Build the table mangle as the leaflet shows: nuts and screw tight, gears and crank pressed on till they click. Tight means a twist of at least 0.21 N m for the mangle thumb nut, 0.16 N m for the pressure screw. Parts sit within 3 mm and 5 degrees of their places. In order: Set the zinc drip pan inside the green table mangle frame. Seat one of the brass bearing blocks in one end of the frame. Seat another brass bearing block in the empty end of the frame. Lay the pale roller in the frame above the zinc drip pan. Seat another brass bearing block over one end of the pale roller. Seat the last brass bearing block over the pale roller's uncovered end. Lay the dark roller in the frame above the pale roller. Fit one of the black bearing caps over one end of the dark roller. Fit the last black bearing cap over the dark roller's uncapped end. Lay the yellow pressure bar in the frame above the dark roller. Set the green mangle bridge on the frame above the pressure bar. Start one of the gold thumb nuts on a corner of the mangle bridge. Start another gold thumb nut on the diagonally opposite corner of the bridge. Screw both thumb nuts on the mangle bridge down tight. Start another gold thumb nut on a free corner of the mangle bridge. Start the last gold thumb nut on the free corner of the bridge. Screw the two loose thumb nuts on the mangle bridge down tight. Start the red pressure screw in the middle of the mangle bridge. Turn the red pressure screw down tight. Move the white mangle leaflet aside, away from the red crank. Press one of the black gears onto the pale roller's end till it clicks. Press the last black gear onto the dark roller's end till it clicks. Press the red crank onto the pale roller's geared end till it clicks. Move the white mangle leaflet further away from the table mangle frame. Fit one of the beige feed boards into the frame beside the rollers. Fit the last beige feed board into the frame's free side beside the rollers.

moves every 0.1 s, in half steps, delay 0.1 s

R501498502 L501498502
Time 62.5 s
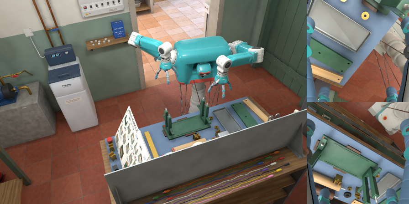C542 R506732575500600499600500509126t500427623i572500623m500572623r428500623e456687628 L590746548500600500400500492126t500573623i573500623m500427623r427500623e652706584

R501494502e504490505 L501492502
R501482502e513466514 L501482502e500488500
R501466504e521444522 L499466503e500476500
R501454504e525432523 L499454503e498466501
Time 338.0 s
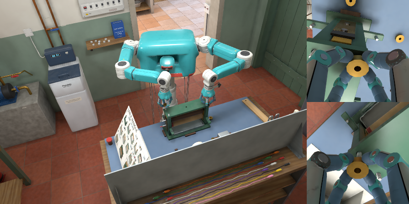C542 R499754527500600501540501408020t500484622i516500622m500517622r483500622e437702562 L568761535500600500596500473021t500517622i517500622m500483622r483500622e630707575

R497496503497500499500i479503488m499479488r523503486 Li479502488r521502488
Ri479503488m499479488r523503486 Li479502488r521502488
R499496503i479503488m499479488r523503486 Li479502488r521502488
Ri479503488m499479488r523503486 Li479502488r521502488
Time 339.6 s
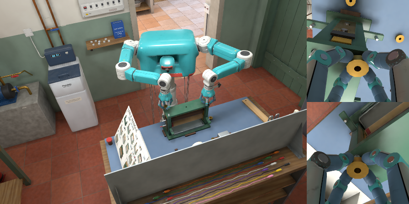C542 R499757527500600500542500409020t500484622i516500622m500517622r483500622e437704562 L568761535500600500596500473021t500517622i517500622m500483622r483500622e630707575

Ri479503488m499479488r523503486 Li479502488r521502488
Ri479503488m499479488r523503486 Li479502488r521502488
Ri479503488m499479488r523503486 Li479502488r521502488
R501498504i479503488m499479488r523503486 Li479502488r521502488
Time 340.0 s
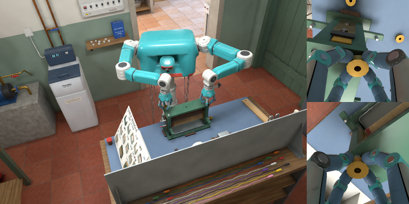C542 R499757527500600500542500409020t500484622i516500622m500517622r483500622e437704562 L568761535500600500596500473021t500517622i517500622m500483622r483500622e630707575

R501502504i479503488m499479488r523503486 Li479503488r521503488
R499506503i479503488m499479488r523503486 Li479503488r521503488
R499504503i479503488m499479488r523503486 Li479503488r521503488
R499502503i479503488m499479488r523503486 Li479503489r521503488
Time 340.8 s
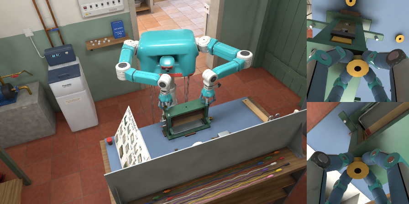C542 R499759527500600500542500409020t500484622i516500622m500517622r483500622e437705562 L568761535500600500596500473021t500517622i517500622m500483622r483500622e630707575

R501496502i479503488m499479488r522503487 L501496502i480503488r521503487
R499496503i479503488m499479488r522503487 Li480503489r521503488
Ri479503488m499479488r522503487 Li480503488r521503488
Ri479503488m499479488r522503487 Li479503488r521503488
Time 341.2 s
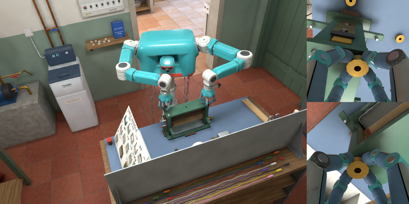C542 R499759527500600500542500409020t500483622i516500622m500517622r483500622e437704562 L568761535500600500596501473021t500517622i517500622m500483622r483500622e630707574

Ri479503488m499479488r522503487 Li479503488r521503488
Ri479503488m499479488r522503487 Li479503488r521503488
R501498504i479503488m499479488r522503487 Li479503488r521503488
R501502504i479503488m499479488r522503487 Li479503488r521503488
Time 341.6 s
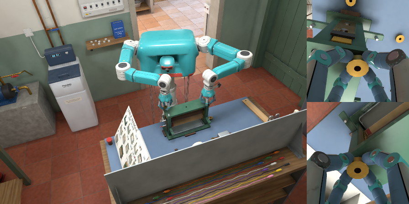C542 R499759527500600500542500409020t500483622i516500622m500517622r483500622e437705562 L568761535500600500596500473021t500517622i517500622m500483622r483500622e630707574

R501504504i479503488m499479488r522503487 Li479503488r521503488
Ri479503488m499479488r522503487 Li479503488r521503488
Ri479503488m499479488r522503487 Li479503488r521503488
Ri479503488m499479488r522503487 Li479503488r521503488
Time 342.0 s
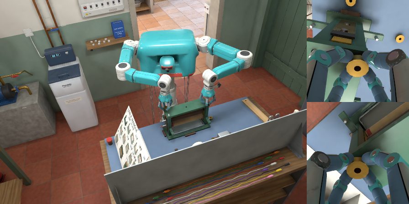C542 R499760527500600500542500409020t500483622i516500622m500517622r483500622e437705562 L568761535500600500596500473021t500517622i517500622m500483622r483500622e630707575

Ri479503488m499479488r522503487 Li479503488r521503488
R501498502500512500500i479503488m499479488r522503487 L499496503500510500500i479503488r521503488
R501498502500554500500i479503488m499479488r522503487 L499498504500554500500i479503488r521503488
R501498502498596501500i479503488m499479488r522503487 L499498504500596500500i479503488r521503488
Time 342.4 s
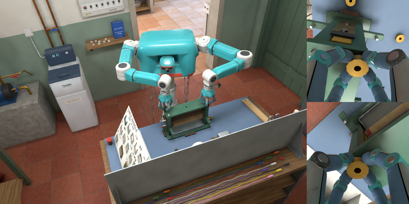C542 R499760527500600500541500409020t500483622i516500622m500517622r483500622e437705562 L568761535500600500596500472021t500517622i517500622m500483622r483500622e630707574

R499496503499614503500i479503488m499479488r522503487 L499496504500614500500i479503488r521503488
R499496503498618501500i479503488m499479488r522503487 L499496504500618500500i479503488r521503488
R501496502498618501500i479503488m499479488r522503487 L499498504500620500500i479503488r521503488
R499496503498618501500i479503488m499479488r522503487 L501498504500620500500i479503488r521503488
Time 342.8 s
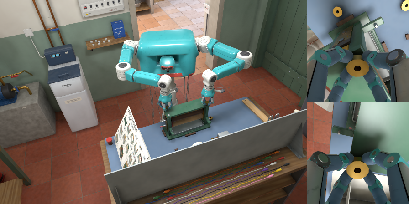C542 R499760527500600501473500404020t500483622i516500622m500517622r483500622e437705562 L568761535500600501556501417021t500517622i517500622m500483622r483500622e630708574

R499496504498618501500i479503488m499479488r522503487 L501498504500618500500i479503488r521503488
R501496502498618501500i479503487m499479488r522503487 L501498504500618500500i479503488r521503488
R501496502498618501500i479503487m499479488r522503487 L501496504500620500500i479503488r521503488
R501496504498620501500i479503487m499479488r522503487 L501496504500620500500i479503488r521503488e502494499
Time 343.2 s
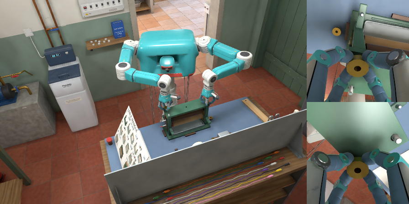C542 R499760527500600500405500469020t500483622i516500622m500517622r483500622e437704562 L568761536500600501462501408021t500517622i517500622m500483622r483500622e630708574

R501496504498620501500i479503487m499479488r522503487 L501498502500618500500t500486493i479503488r521504488
R501498504498618501500i479503487m499479488r522503487 L501498502500618500500i479504488r521504488
R501498504498618501500i479503487m499479488r522503487 L501496502500618500500i479504488r521504488
R501498504500618500500i479503487m499479488r522503487 L501496502500620500500i479504488r521504488
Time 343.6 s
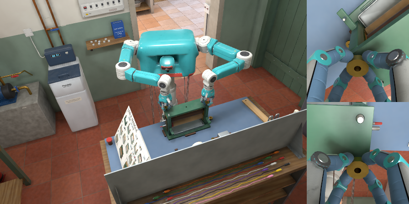C542 R499760527500600500416500554020t500483622i516500622m500517622r483500622e437703562 L568761536500600501404501471021t500517622i517500622m500483622r483500622e630708574

R501496504500618500500i479503488m499479488r522503487 L501498502498620501500i479504488r521504488
R501496504498620501500i479503488r522503488 L501498502498618501500i479504488r521504488
R501496504498620501500i479503488r522503488 L501496502500618500500i479504489r521504488
R501498504498618501500i479503488r522503488 L501496502500620500500i479504488m499521488r521504488
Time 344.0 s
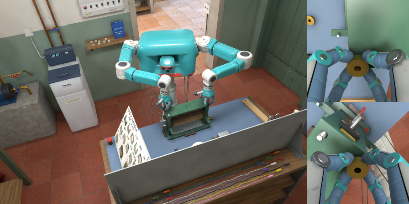C542 R499760527500600500488500599020t500483622i516500622m500517622r483500622e437702562 L568761536500600500417500555021t500517622i517500622m500483622r483500622e630708574

R501498504500618500500i479503488m499479488r522503487 L499498503500620500500i479504488m499521488r521504488
R501498504500618500500t500514492i479503488m499479488r522503487 L499498503499618498500i479504488m499521488r521504488
R501496504498618501500i479503488m499479488r522503487 L499496503499618498500i479504488m499521488r521504488
R501496504498620501500t500510495i485502492m499485493r516502492 L499498503500620500500t500490495i485502492m500515492r515502492e503494501
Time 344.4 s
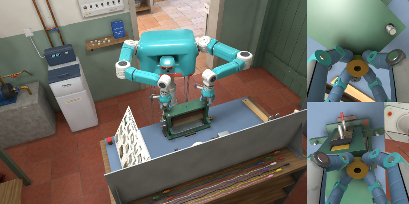C542 R499760527500600500569500573020t500483622i516500622m500517622r483500622e437702562 L568761536500600500489500599021t500517622i517500622m500483622r483500622e630709574

R503496503498620501500t500503499i495501498m500495498r505501498 L499498503500620500500t500497499i495501498m500505498r505501498
R501498502500596500500t500499500i501500500m500501500r499500500 L499498503500596500500t500501500i501500500m500499500r499500500
R501498502500510500500t500498500i502500500m500502500r498500500 L499498503500512500500t500502500i502500500m500498500r498500500
R501498502502426499500t500497500i503500500m500503500r497500500 L499498503500426500500t500503500i503500500m500497500r497500500
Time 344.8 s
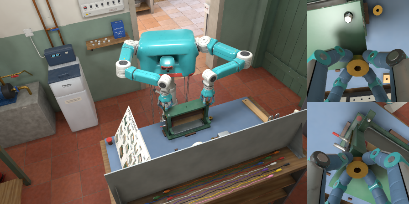C542 R499760527500600499600500506022t500482623i517500622m500518622r482500622e437700562 L568761536500600499560501580022t500518622i518500622m500482622r482500623e630708575

R501496502502388499500t500497500i503500500m500503500 L501498502500388500500i503500500
R501496502502382499500 L501496502500382500500t500502500i502500500m500498500
R501496502500380500500i502500500 L501496502500380500500
R501496502499380498500t500499500i502500500m500502500r498500500 L501496502500380500500t500501500i501500500m500498500r498500500
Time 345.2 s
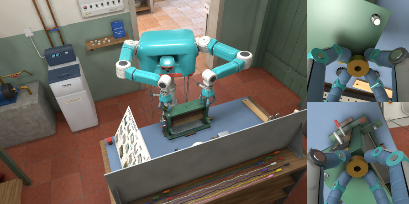C542 R499760527500600500578500562029t500478623i521500623m500521622r479500622e437701562 L568761536500600500503500600029t500521622i521500622m500479622r479500623e630708574

R499498503502380499500t500498500i502500500 L501496502500380500500t500502500i502500500r497500500
R499498503502380499500i502500500m500502500 L499496503498380501500i502500501m500498501e503496501
R501498502502380499500 L501496504498380501500t500502501i502500501m500498501
R501496502502382499500i501500501m500501501r499500501 L501496504500380500500
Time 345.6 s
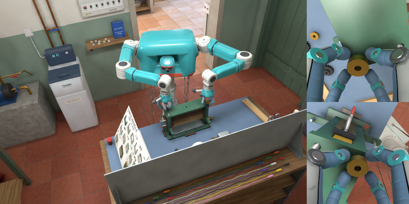C542 R499760527500600500501500600033t500477623i523500623m500523623r477500622e437702562 L568761536501600500424500566032t500523622i523500622m500477622r477500623e630708574

R501496502500382500500 L501498502500382500500
R499498503499380498500 L500498500500382500500
R499498503501380497500 L501496502498380501500
R501496502502380499500 L499496503498380501500e503494501
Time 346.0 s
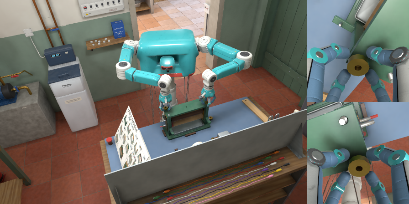C542 R499760527500600500423500564034t500476623i524500623m500524623r476500623e437703562 L568761536501600501401501483035t500524623i524500623m500476623r476500623e630708574

R501496502502382499500 L499496503500380500500
R501498502502382499500 L501496502500380500500
R499498503502380499500 L501498502500382500500
R501496502499380498500 L501496502498382501500
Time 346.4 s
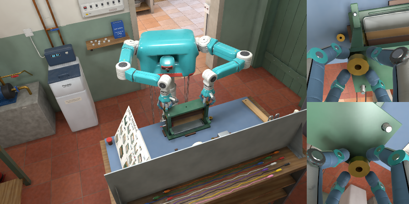C542 R499760527500600501400500492034t500476623i524500624m500524623r476500623e437704562 L568760536500600501442501419035t500524623i524500623m500476623r476500623e630707574

R501496502499380498500 L501496502498380501500
R499496503502380499500 L499496503500380500500
R499498503502382499500 L499496503501380502500
R501498502502382499500 L499496503500380500500e502494499
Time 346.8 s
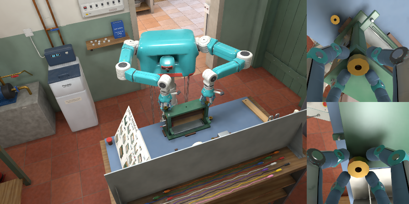C542 R499760527500600500453500412034t500476623i524500624m500524623r476500623e437704562 L568760536500600500536500407035t500524623i524500623m500476623r476500623e630708574

R501496502500380500500 L501496502500380500500
R501496502500380500500t500504501i494500500m500494500r506500500 L501496502500382500500t500494500i495500500m500505500r504500500
R499498503502380499500t500510501 L501498504500382500500i490500500r510500500
R501498502502392499500i494500499 L501498502500392500500t500494500i495500500m500505500
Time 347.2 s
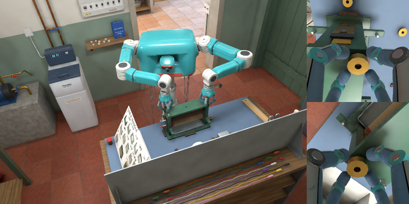C542 R499760527500600500538500408033t500477623i523500624m500523624r477500624e437704562 L568760536500600500595500469033t500523623i523500623m500477623r477500623e630707575

R501498502502434499500i494500499m500494499r506500499 L501498502500434500500t500494500i495500500m500506500r505500500
Rt500505497i494500497m500494497r507500497 L499496503500476500500t500497500i500500499m500506500r498500500
Rt500511493i486500493m500485492r516500492 Lt500498499i496500499m500503499r504500499
Rt500517490i479500488m500477487r524500487 Lt500491495i487500494m500512494r515500493
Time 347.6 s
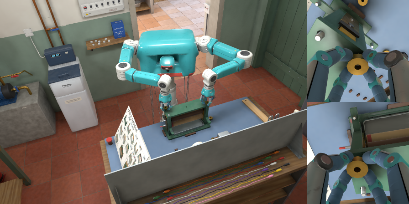C542 R499760527500600501579501438023t500483625i517500623m500519624r480500624e437705562 L568760536500600500598500520023t500518624i518500624m500481624r481500624e630707575

R501496502498510501500t500519489i478500487m500476486r525500485 L501498502500512500500t500486492i481500490m500518490r522500489
R501496502498554501500t500518490 L501498502500554500500r520500490
R500496500498596501500 L501496502500598500500
R500494500498616501500t500515492i482500491m500480490r521500489 L501496502500616500500t500488494i483500491
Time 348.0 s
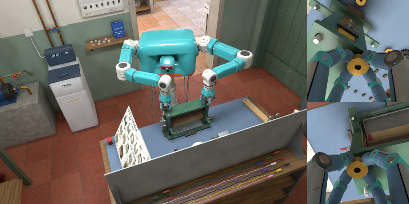C542 R499760527499600500567501426020t500484623i516500622m500517623r482500623e437705562 L568760536500600500600500504021t500517623i517500623m500483623r483500623e630707574

R501494502498620501500t500513494i486500493m500484492r517500492 L501496502500618500500
R499496503498620501500 L499496503500620500500e502496499
R499496503498618501500m500483492r518500491 L499496503500620500500
R499496503498618501500 L501496502498620501500
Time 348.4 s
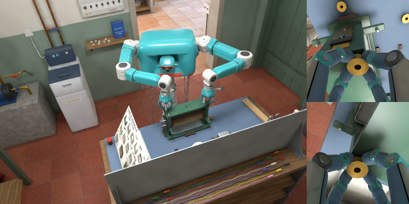C542 R499760527500600500487500401021t500484623i516500622m500518623r482500623e437704562 L568760536500600501567501426021t500517623i517500623m500483623r483500623e630707574

R499496503498620501500t500514492i483500491m500480490r520500489 L499496503498620501500
R499496503498620501500t500516491i481500489m500478488r522500488e499506498 L499496503500620500500
R499496504498620501500t500518490i478500488m499476486r524500486 L501496502499620498500
R499496504498620501500t500517490 L499496503499620498500
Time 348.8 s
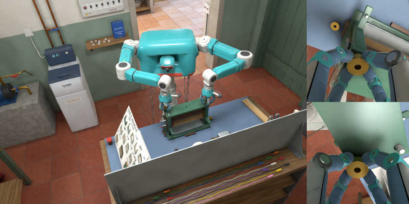C542 R499760527500600500415500447020t500484623i516500622m500518623r482500623e437704562 L568760535499600501485501401021t500517623i517500623m500483623r483500623e630707574

R499496504498620501500t500516492i481500490m499478488r522500488 L501496504500620500500
R499496504500620500500t500517490i479500487m499476486r524500486 L501496502500620500500
R500496506500620500500m499476486 L501496502500620500500
R502496506499620503500m499476486 L501496504500620500500t500486493i481500490m499519489r521500488
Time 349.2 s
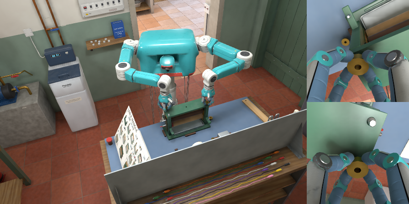C542 R499760527501600500405501533020t500484623i516500622m500518623r482500623e436704562 L568760535500600501414501450021t500517623i517500623m500483623r483500623e630707574

R502496506499618503500i479500488m499477486 L501496504500620500500t500488494i483501492m499517491r519500490
R502496506498618501500 L501496502500620500500m499517491
R502496506498620501500 L501496502500620500500m499516491
R504496505500620500500 L501496502500620500500m499516491r519501490
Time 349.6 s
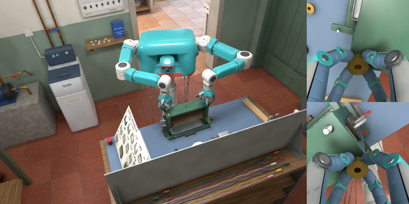C542 R498760527500600500465500594020t500484623i516500622m500517623r482500623e436704562 L568760536501600501406500535021t500517623i517500623m500483623r483500623e630708574

R503496503500620500500 L501496502500620500500t500486493i481501490m499519490r521501489
R503496503498620501500 L501496502500620500500t500487493i482501490m499518490r520501489
R503496503498620501500 L501496502498620501500t500485492i480501489m499520489r522501488
R503496503498620501500 L501496502500620500500t500488494i483501491m499516491r519501490
